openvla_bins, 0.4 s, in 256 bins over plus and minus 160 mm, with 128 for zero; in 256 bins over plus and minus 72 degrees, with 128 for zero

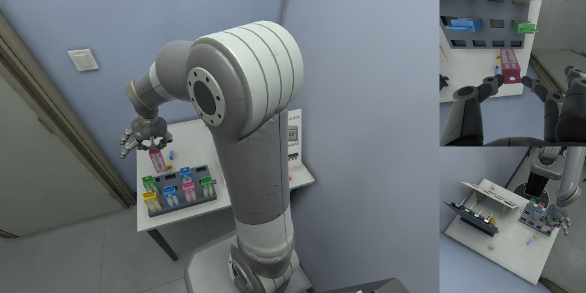R -266 -2 752, -22 52 83, -94 10 -31, 35, tips 0 -30 176, 30 107 169, 0 28 178, -30 108 169. Base. Head -23 49. Camera 819, 0 -66 -75

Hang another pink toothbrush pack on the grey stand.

205 80 149 128 128 129 33 128 128 128 128 128 128 128 128 128 128 128 128 128 128 128 128 128
